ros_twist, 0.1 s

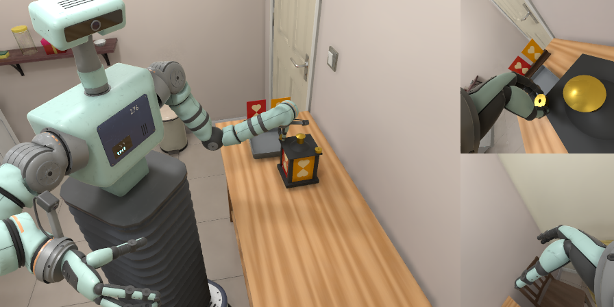R 448 -341 581, 61 74 -27, 77 -63 0, 81, tips 13 -10 103, 18 89 104, 3 90 105. L 309 544 180, 1 0 -100, 55 -84 1, 22, tips 12 -22 104, 20 -57 105, 5 -56 105. Base. Camera 709 -502 1008, -41 65 -63, 87 49 -6

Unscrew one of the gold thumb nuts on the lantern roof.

right_twist: {linear: {x: -0.002, y: 0.003, z: 0.001}, angular: {x: 0.00, y: 0.00, z: 0.00}}
right_gripper: {position: 0.081}
right_thumb: {thumb_x: 0.000, thumb_y: 0.000, thumb_z: 0.000}
right_index: {index_x: 0.000, index_y: 0.000, index_z: 0.000}
right_middle: {middle_x: 0.000, middle_y: 0.000, middle_z: 0.000}
left_twist: {linear: {x: -0.007, y: 0.002, z: 0.000}, angular: {x: 0.05, y: -0.06, z: 0.07}}
left_gripper: {position: 0.007}
left_thumb: {thumb_x: 0.002, thumb_y: -0.013, thumb_z: -0.002}
left_index: {index_x: 0.000, index_y: 0.000, index_z: 0.000}
left_middle: {middle_x: 0.000, middle_y: 0.000, middle_z: 0.000}
cmd_vel: {linear: {x: 0.000, y: 0.000}, angular: {z: 0.00}}
